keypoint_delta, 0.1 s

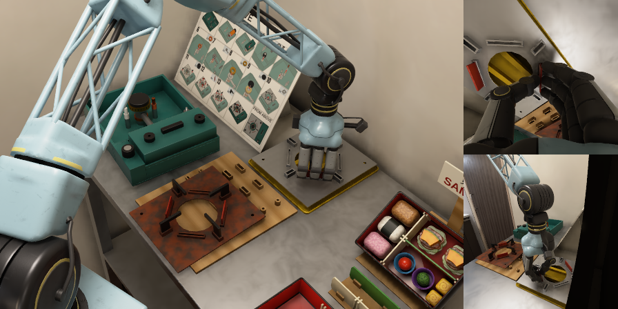R 205 914 941, -1 100 -5, -14 -5 -99, 0, tips 0 -12 176, 30 10 178, 0 10 178, -30 10 178. Camera 969, 0 68 74, 100 -1 0

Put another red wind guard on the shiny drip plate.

R500500500501500504500500495t500499500i500501500m500501500r500500500
